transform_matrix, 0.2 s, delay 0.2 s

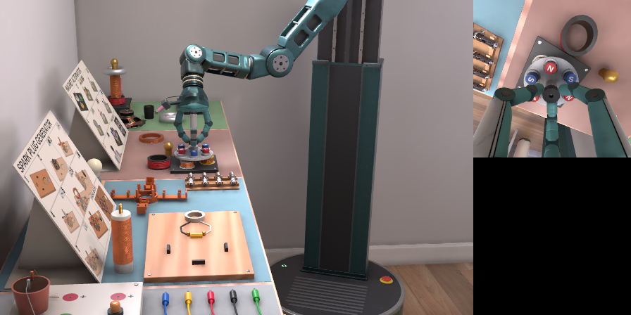R 411 -380 883, -1 -1 -100, -94 -35 1, 27, tips 0 -24 151, 18 11 151, -17 10 150. Base. Camera 2236 277 1470, -91 -26 -31, -28 96 1
matrix: 0.351 -0.936 -0.006 0.411 -0.936 -0.351 -0.005 -0.380 0.003 0.007 -1.000 0.883; gripper: 0.027; thumb: 0.000 -0.024 0.151; index: 0.018 0.011 0.151; middle: -0.017 0.010 0.150
base: 0.000 0.000 0.000

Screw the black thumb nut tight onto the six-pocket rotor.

matrix: 0.874 -0.485 0.001 0.411 -0.485 -0.874 0.000 -0.381 0.001 -0.001 -1.000 0.882; gripper: 0.002; thumb: 0.000 -0.009 0.145; index: -0.001 0.000 0.141; middle: -0.001 0.001 0.142
